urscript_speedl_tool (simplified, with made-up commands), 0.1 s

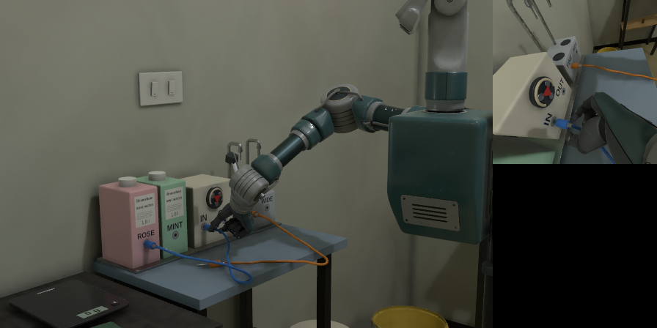R -79 446 1545, -72 62 31, 61 35 71, 12, tips 14 28 124, 16 66 126, 7 44 68, -10 42 60, -22 40 54. Base. Camera 511, 0 18 98, 100 1 0

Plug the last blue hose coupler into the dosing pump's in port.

speedl(in_tool([0.000, 0.000, 0.000, 0.00, 0.00, 0.00]), a=5)
rq_move(224)
set_thumb([0.000, 0.000, 0.000])
set_index([0.000, 0.000, 0.000])
set_middle([0.000, -0.021, 0.032])
set_ring([0.000, 0.006, 0.015])
set_little([-0.008, 0.005, 0.013])
set_base([0.000, 0.000, 0.00])
